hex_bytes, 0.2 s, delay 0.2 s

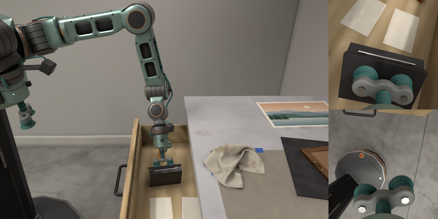R -312 340 573, 9 99 12, 37 7 -93, 40. L -1 653 789, 11 78 -62, -98 0 -18, 0. Camera 1426, 0 48 88, 100 0 0

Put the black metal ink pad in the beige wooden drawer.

8008008008008008000007FA7F98967FF67D801FFF
